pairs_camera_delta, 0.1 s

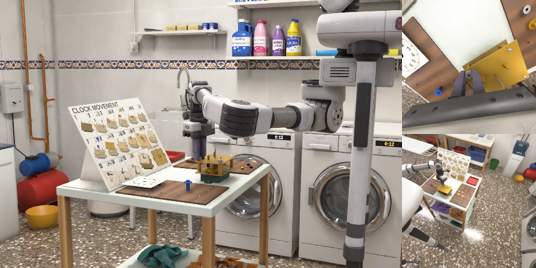R -6 76 1566, 0 99 16, 70 -11 71, 15. Base. Camera 403, 0 -99 -16

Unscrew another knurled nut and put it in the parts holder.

position x=+1 y=+0 z=+0 rotation rx=-0.1 ry=-31.1 rz=-5.0 grip=-15 | base forward=+0 left=+0 turn_left=+0.0
